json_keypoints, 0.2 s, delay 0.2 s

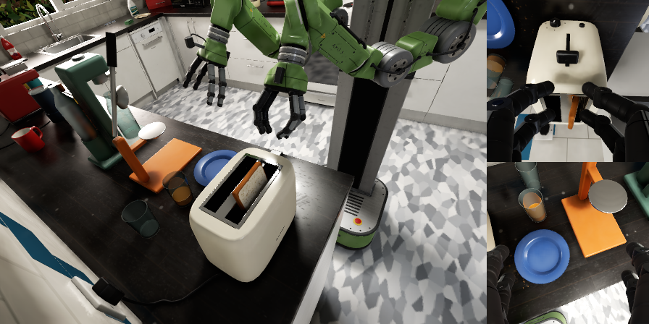R 522 -379 252, 53 -21 -82, -33 -94 3, 126, tips 18 -74 147, 18 74 147, -18 74 147, -18 -74 147. L 584 -98 236, 57 0 -82, 0 100 -1, 30, tips 18 23 147, 18 -23 147, -18 -23 147, -18 23 147. Camera 970 132 587, -53 -48 -70, -55 82 -15
{"right": {"points": [458.0, -353.1, 350.5, 545.6, -309.6, 249.6, 497.8, -447.6, 254.5], "thumb": [18.4, -74.2, 146.5], "index": [18.4, 73.6, 146.7], "middle": [-18.4, 73.6, 146.7], "ring": [-18.4, -74.2, 146.5]}, "left": {"points": [516.0, -97.2, 335.2, 584.1, -72.6, 236.2, 584.2, -122.9, 236.6], "thumb": [18.4, 23.1, 146.8], "index": [18.4, -23.2, 146.8], "middle": [-18.4, -22.8, 146.8], "ring": [-18.4, 22.6, 146.8]}}

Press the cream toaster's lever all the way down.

{"right": {"points": [458.8, -352.8, 350.2, 546.3, -309.4, 249.3, 498.6, -447.4, 254.3], "thumb": [18.4, -74.0, 146.6], "ring": [-18.4, -73.6, 146.7]}, "left": {"points": [494.9, -99.0, 325.8, 564.8, -73.5, 228.3, 565.0, -123.9, 228.2], "thumb": [18.4, 23.0, 146.3], "index": [18.4, -22.8, 146.8], "middle": [-18.4, -22.4, 146.3], "ring": [-18.4, 22.7, 146.7]}}
